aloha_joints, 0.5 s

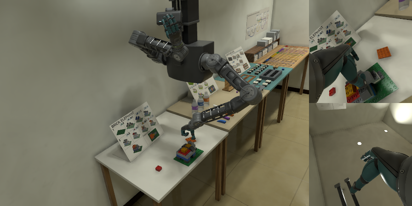R joints 126 -7 -97 93 -25 -96 -31, 396 159 1701, 11 -41 91, 63 73 25, 96, tips 15 -12 123, 21 106 124, 4 106 125, -13 107 122. L joints 46 67 -99 123 74 -31 -47, 247 159 881, 0 0 -100, 9 100 0, 33, tips 16 -14 110, 15 -80 111, 7 -43 74, -10 -40 66. Torso joints 501. Base. Camera 1350 999 1862, -62 -64 -44, -68 73 -11
[0.801, 1.165, -1.725, 2.143, 1.297, -0.543, -0.829, 0.34, 0.016, -0.014, 0.110, 0.015, -0.080, 0.111, 0.007, -0.043, 0.074, -0.010, -0.040, 0.066, 2.207, -0.125, -1.697, 1.632, -0.438, -1.680, -0.547, 1.00, 0.015, -0.012, 0.123, 0.021, 0.106, 0.124, 0.004, 0.106, 0.125, -0.013, 0.107, 0.122, 0.501, 0.000, 0.000, 0.000]

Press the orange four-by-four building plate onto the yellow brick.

[0.656, 0.964, -1.812, 2.101, 1.008, -0.572, -0.787, 0.34, 0.015, -0.013, 0.110, 0.016, -0.081, 0.111, 0.007, -0.043, 0.073, -0.010, -0.040, 0.066, 2.207, -0.125, -1.698, 1.632, -0.438, -1.680, -0.546, 1.00, 0.015, -0.012, 0.123, 0.021, 0.106, 0.124, 0.004, 0.106, 0.125, -0.013, 0.107, 0.122, 0.501, 0.000, 0.000, 0.000]
